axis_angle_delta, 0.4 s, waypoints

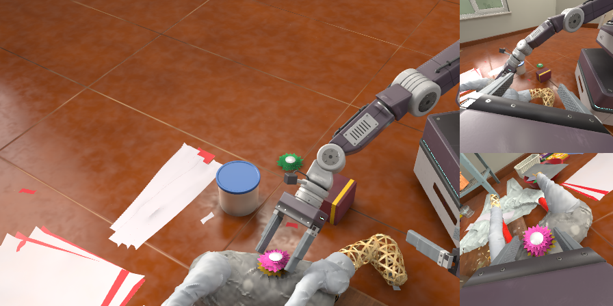R 706 136 173, 62 53 -57, 53 -83 -19, 84. L 411 270 342, 26 -89 -38, -94 -14 -31, 110. Camera 905 930 1287, -10 -72 -69, -98 17 -4

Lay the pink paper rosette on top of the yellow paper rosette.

right position: -0.3 -0.1 0.9; rotation: 0.95 -0.27 -0.13 0.1; gripper: 9.1
left position: 0.0 0.0 0.0; rotation: 0.76 -0.64 0.03 0.1
